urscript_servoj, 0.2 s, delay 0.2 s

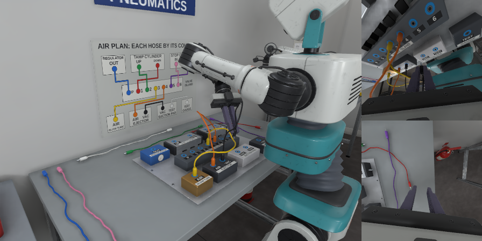R joints 108 79 -95 103 -84 102 -141, 401 -439 172, 0 0 -100, -25 -97 0, 36. L joints 104 1 -113 84 -42 101 43, 286 48 122, -59 35 -73, -51 -86 0, 13. Torso joints 373. Base. Camera -167 799 462, 67 -66 -33, -70 -71 1
servoj([1.8868, 1.3756, -1.6495, 1.7921, -1.4598, 1.7849, -2.4672]) # right
rq_move(184) # right
servoj([1.8177, 0.0173, -1.9786, 1.4581, -0.7375, 1.7637, 0.7588]) # left
rq_move(230) # left
set_torso([0.373])
set_base([0.000, 0.000, 0.0000])

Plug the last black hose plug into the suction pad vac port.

servoj([1.8885, 1.3753, -1.6484, 1.7905, -1.4585, 1.7872, -2.4680]) # right
servoj([1.7235, -0.0306, -2.0432, 1.4324, -0.7418, 1.7408, 0.7478]) # left
rq_move(255) # left
set_torso([0.372])
